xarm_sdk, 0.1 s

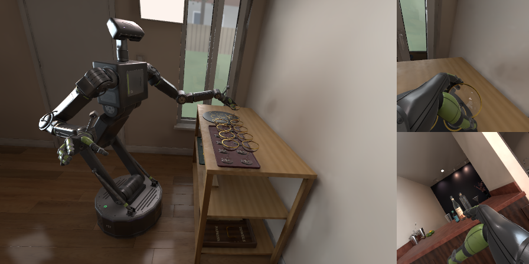R 315 -573 1031, 95 -30 -12, -23 -89 40, 96, tips 15 -12 123, 21 106 124, 4 106 125, -13 107 122, -28 104 102. L 648 643 933, 78 4 -62, 6 -100 1, 86, tips 15 5 124, 22 -100 125, 4 -93 126, -12 -91 122, -28 -91 108. Base. Camera 792 -973 1386, -25 88 -42, 95 31 9
right.set_servo_cartesian([314.7, -573.2, 1030.9, 107.0, -65.5, 57.1])
right.set_gripper_position(850)
right.move_thumb(14.9, -12.0, 123.1)
right.move_index(21.1, 105.6, 124.2)
right.move_middle(3.9, 106.3, 125.3)
right.move_ring(-12.6, 106.7, 121.6)
right.move_little(-28.2, 104.4, 102.2)
left.set_servo_cartesian([647.7, 643.1, 933.4, 179.1, -51.4, 3.9])
left.set_gripper_position(764)
left.move_thumb(15.2, 4.7, 124.4)
left.move_index(21.5, -100.2, 125.4)
left.move_middle(4.1, -92.8, 125.9)
left.move_ring(-12.4, -91.1, 121.6)
left.move_little(-27.6, -91.3, 108.5)
base.move(0.0, 0.0, 0.0)

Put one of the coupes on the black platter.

right.set_servo_cartesian([314.7, -572.9, 1031.1, 106.9, -65.5, 57.2])
left.set_servo_cartesian([647.4, 643.1, 932.3, 179.0, -51.3, 4.0])
left.set_gripper_position(850)
left.move_thumb(15.2, 12.7, 123.5)
left.move_index(20.5, -106.2, 124.3)
left.move_middle(4.1, -106.8, 125.9)
left.move_ring(-12.4, -103.1, 121.6)
left.move_little(-27.6, -103.3, 102.5)
base.move(0.0, 0.1, 0.0)
